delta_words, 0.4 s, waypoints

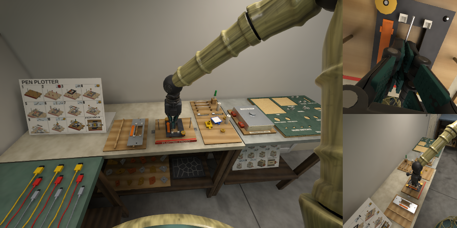R 9 487 520, 1 100 1, 100 -1 2, 2. Base. Head -3 39. Camera 550, 0 63 78, 100 0 0

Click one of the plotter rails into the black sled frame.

R left 6 down 5 near 6 ccw 3 close 2 B500500500
